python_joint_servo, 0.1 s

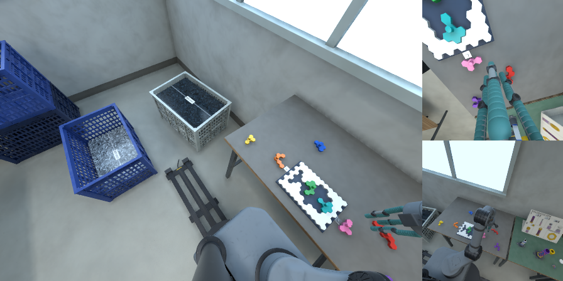R joints 44 -40 20 119 -12 49 -130, 479 -132 875, -1 1 -100, 93 37 -1, 32. Torso joints 686. Base. Camera -20 222 1504, 30 40 -86, 80 -60 0
arm.servo_j([0.774, -0.692, 0.344, 2.074, -0.211, 0.855, -2.268])
arm.gripper.move(0.032)
torso.move(0.686)
base.move(0.000, 0.000, 0.000)

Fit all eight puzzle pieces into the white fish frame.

arm.servo_j([0.805, -0.609, 0.430, 1.946, -0.228, 0.895, -2.306])
